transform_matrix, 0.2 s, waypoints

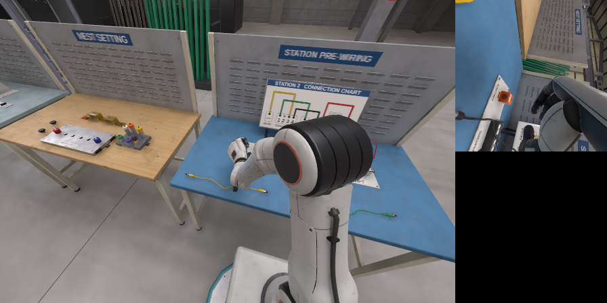R 648 239 139, 80 -40 -45, 50 86 13, 15, tips 24 41 155, 24 92 156, 9 62 105, -14 57 94, -31 55 84. Base. Camera 19 180 779, 67 19 -72, 27 -96 0
matrix: -0.334 0.500 0.799 0.648 0.328 0.856 -0.399 0.239 -0.884 0.129 -0.450 0.139; gripper: 0.015; thumb: 0.024 0.041 0.155; index: 0.024 0.092 0.156; middle: 0.009 0.062 0.105; ring: -0.014 0.057 0.094; little: -0.031 0.055 0.084
base: 0.000 0.000 0.000

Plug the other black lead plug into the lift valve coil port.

matrix: -0.483 0.409 0.774 0.642 0.573 0.817 -0.074 0.235 -0.662 0.407 -0.629 0.118; ring: -0.014 0.058 0.093; little: -0.030 0.055 0.084
